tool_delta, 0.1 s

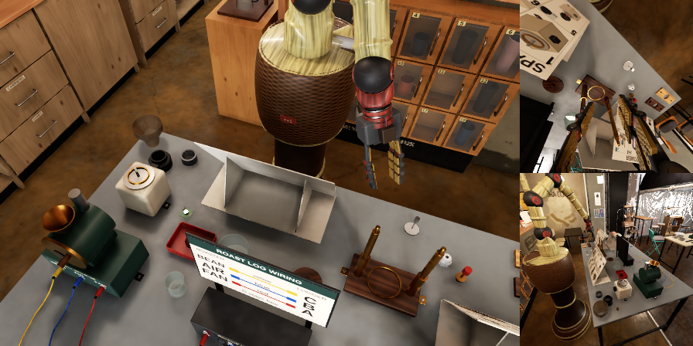R 294 751 581, 24 93 -29, 94 -15 31, 49. Camera 1062, -2 78 62, 100 2 0

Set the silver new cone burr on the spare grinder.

R484555532494500491500
